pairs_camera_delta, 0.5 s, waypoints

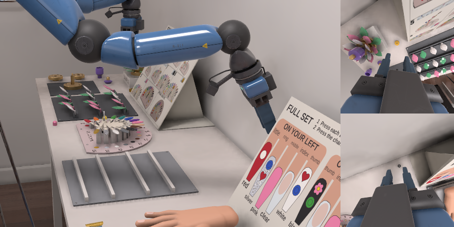R 228 25 1309, 41 86 32, 9 31 -95, 31. L -147 -245 2171, -1 95 30, -34 28 -90, 38. Base. Camera 594, 1 -95 -31

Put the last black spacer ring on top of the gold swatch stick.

R: position x=+2 y=+121 z=+39 rotation rx=+0.0 ry=+0.1 rz=+0.0 | L: position x=-2 y=+120 z=+39 rotation rx=+0.4 ry=+0.4 rz=+0.5 | base forward=+0 left=+0 turn_left=+0.0
